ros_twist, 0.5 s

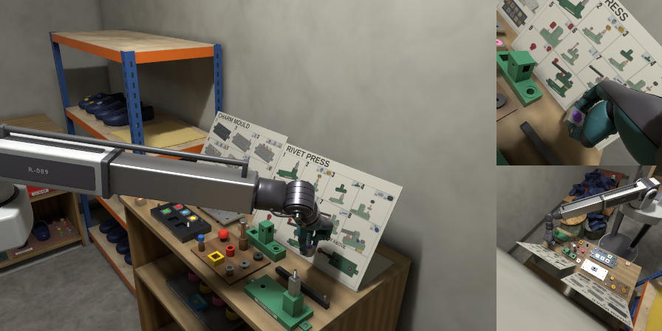R 754 -426 92, -1 0 -100, 92 38 -1, 26, tips 15 27 122, 23 69 123, 6 68 123, -8 29 70, -16 30 60. Base. Camera 152 -1041 704, 50 76 -40, 84 -55 1

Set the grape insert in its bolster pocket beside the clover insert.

twist: {linear: {x: -0.082, y: 0.162, z: 0.096}, angular: {x: 0.00, y: -0.01, z: 0.54}}
gripper: {position: 0.012}
thumb: {thumb_x: -0.003, thumb_y: -0.024, thumb_z: 0.011}
index: {index_x: 0.000, index_y: 0.015, index_z: 0.004}
middle: {middle_x: 0.001, middle_y: 0.012, middle_z: 0.004}
ring: {ring_x: 0.000, ring_y: 0.000, ring_z: -0.006}
little: {little_x: -0.002, little_y: 0.003, little_z: -0.005}
cmd_vel: {linear: {x: 0.000, y: 0.000}, angular: {z: 0.000}}
